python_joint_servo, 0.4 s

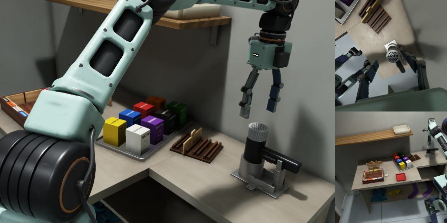R joints -17 50 -51 61 37 84 86, 637 -74 221, -1 0 -100, 92 -38 -1, 90. Torso joints 321. Base. Camera -168 -334 556, 75 52 -41, 59 -81 5
arm.servo_j([-0.301, 0.874, -0.897, 1.063, 0.647, 1.472, 1.507])
arm.gripper.move(0.090)
torso.move(0.321)
base.move(0.000, 0.000, 0.000)

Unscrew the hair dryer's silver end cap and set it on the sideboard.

arm.servo_j([-0.361, 0.933, -1.059, 1.070, 0.775, 1.514, 2.315])
